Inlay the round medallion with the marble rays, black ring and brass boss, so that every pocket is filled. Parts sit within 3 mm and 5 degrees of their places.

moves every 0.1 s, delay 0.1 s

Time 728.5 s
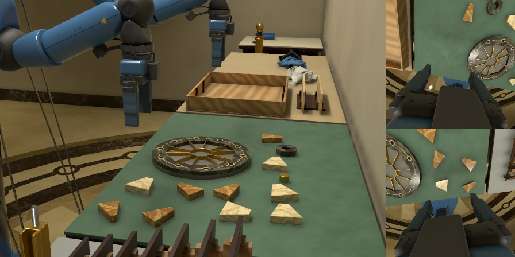C518 R472570492500600500482500402094e398536512 L522560609500600500482500402094e445523618

hold
B501500499
B505501497
R500500500 B511502493
B516503490
B520504487
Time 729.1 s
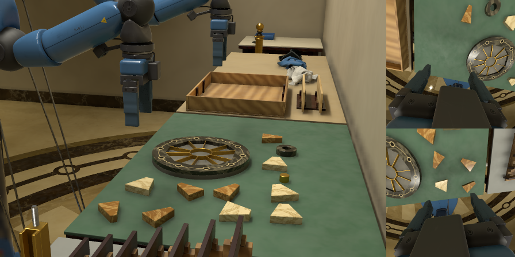C518 R473569491500600500481500402094e400536512 L524559608500600500481500402094e448523617

B524505484
L501500500 B527506482
B529506481
B531506479
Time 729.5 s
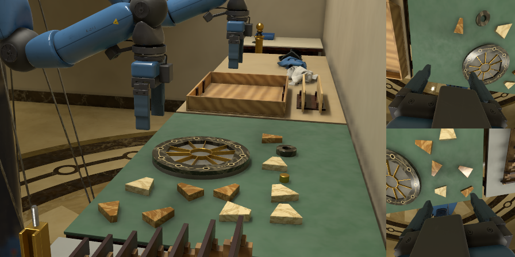C518 R480570486500600500477500403094e407536510 L536560600500600500476500403094e461523614

B533506478
B533506478
B533506479
B532506479
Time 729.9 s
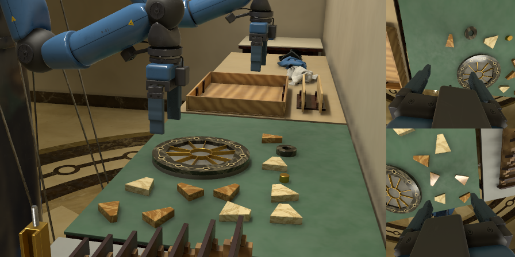C518 R488570479500600500470500405094e418536508 L552560589500600500470500405094e478523607

B529505480
B526505483
B523504485
B519504487
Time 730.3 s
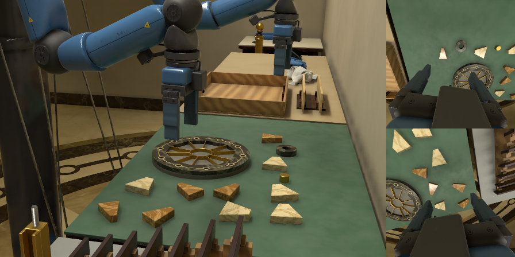C518 R496570472500600500465500406094e427536504 L567560577500600500464500407094e493523600

B514503490
B510502493
B505501497
hold
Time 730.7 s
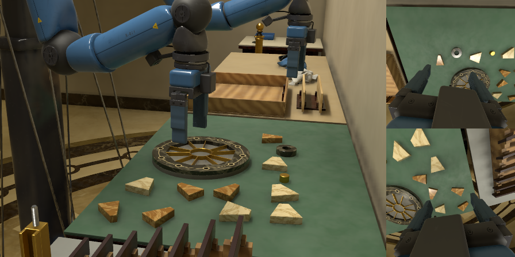C518 R500570467500600500461500408094e432536503 L574560571500600500461500408094e501523596

hold
hold
hold
hold
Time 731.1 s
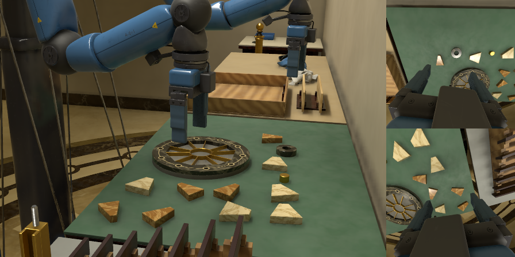C518 R499570468500600500461500408094e432536503 L573560571500600500461500408094e501523596

hold
R500502500 L500502500
R499508500e500508500 L499508500e500508500
R499516500e500517500 L499515500e500517500
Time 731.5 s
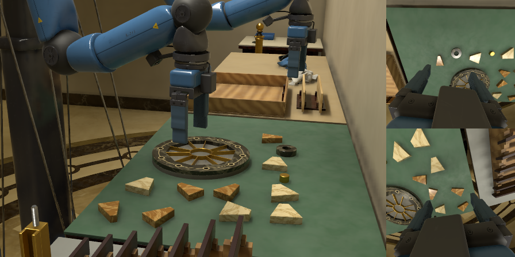C518 R500570467500600500461500408094e432536503 L574560571500600500461500408094e501523596

R500522500e500521500 L500522500e500521500
R501524500e499521501 L501525500e499521500
R501523500e499520501 L500524500e499521500
R500519500e500520500 L500519500e500520500
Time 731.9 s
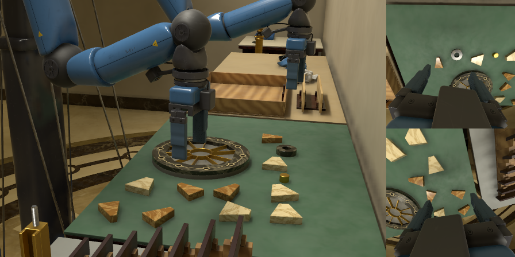C518 R500580467500600500461500408094e432544503 L574570571500600500461500408094e501532596

R499519500e500520500 L500519500e500520500
R499519500e500520500 L499519500e500520500
R500519500e500520500 L499518500e500520500
R500516500e501520500 L500516500e501520500
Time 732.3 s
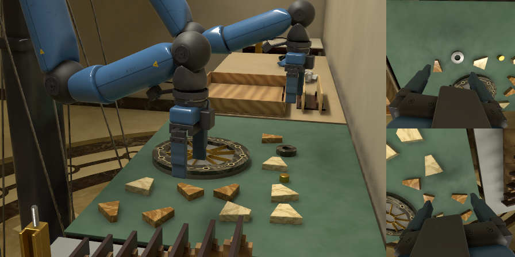C518 R500589467500600500461500408094e432553503 L574579571500600500461500408094e501541596

R500511500e502517499 L500511500e502517500
hold
hold
hold
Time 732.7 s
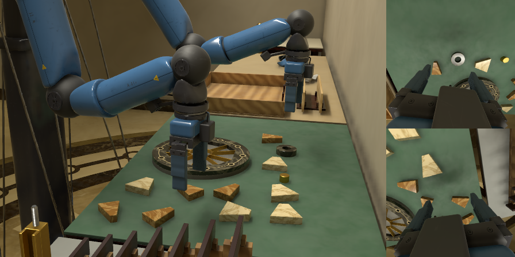C518 R500594467500600500461500408094e432560502 L574584571500600500461500408094e501547596

hold
hold
R497502505
R492504510500501500500
